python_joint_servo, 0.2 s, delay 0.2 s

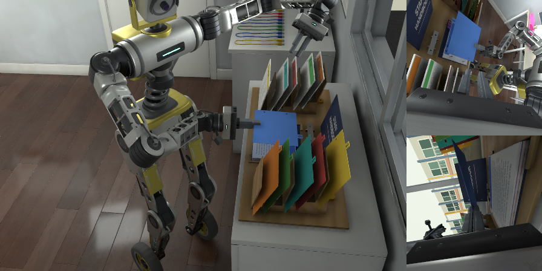R joints 60 12 -113 111 -42 -64 9, 369 147 974, 70 71 -6, 1 -9 -100, 0. L joints 100 89 -83 95 -43 98 -25, 349 364 1162, -2 -70 -71, -65 -53 54, 17. Torso joints 468. Base. Camera 1175 -778 1894, -60 51 -62, 67 74 -5
right.servo_j([1.043, 0.212, -1.969, 1.931, -0.730, -1.119, 0.160])
right.gripper.move(0.000)
left.servo_j([1.741, 1.550, -1.451, 1.652, -0.755, 1.717, -0.432])
left.gripper.move(0.017)
torso.move(0.468)
base.move(0.000, 0.000, 0.000)

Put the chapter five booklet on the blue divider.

right.servo_j([0.994, 0.170, -1.981, 1.874, -0.767, -1.126, 0.169])
left.servo_j([1.727, 1.804, -1.482, 1.733, -0.784, 1.662, -0.675])
left.gripper.move(0.014)
torso.move(0.465)
